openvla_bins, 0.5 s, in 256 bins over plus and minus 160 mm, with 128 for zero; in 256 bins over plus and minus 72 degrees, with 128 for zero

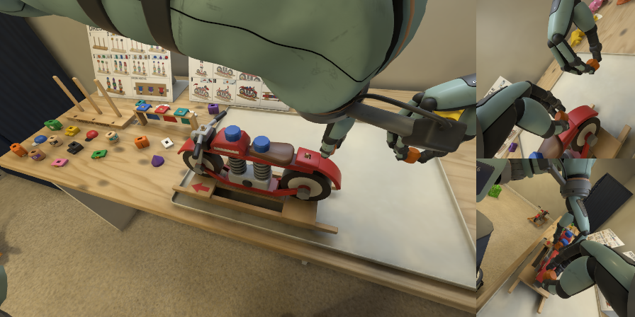R 231 -9 263, -9 76 64, -93 -30 21, 12, tips 13 25 104, 20 50 106, 5 51 105. L 135 -19 292, 12 66 74, -54 67 -51, 12, tips 12 -26 105, 21 -50 106, 5 -51 105. Base. Head 19 31. Camera 449, -10 -66 -74

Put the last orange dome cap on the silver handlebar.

52 114 171 137 108 85 0 128 128 128 128 128 128 128 128 128 36 97 159 127 121 119 0 128 128 128 128 128 128 128 128 128 128 128 128 128 128
